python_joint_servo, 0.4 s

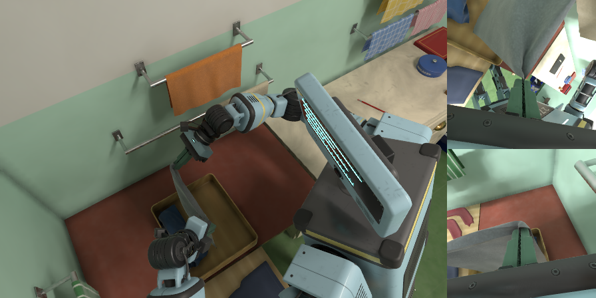R joints 107 7 -68 78 77 -56 4, 590 148 328, 33 73 -60, 91 -42 -1, 2. L joints 81 73 -33 119 -53 87 53, 373 263 333, -3 -67 -74, 7 -74 67, 2. Torso joints 444. Base. Camera 142 491 1220, 33 -45 -83, -83 -56 -3
right.servo_j([1.859, 0.118, -1.192, 1.357, 1.345, -0.982, 0.065])
right.gripper.move(0.002)
left.servo_j([1.414, 1.278, -0.584, 2.076, -0.933, 1.526, 0.925])
left.gripper.move(0.002)
torso.move(0.444)
base.move(0.000, 0.000, 0.000)

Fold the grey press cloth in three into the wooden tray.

right.servo_j([1.854, 0.120, -1.227, 1.369, 1.342, -1.045, 0.079])
right.gripper.move(0.000)
left.servo_j([1.444, 1.241, -0.665, 2.126, -1.015, 1.564, 1.197])
left.gripper.move(0.000)
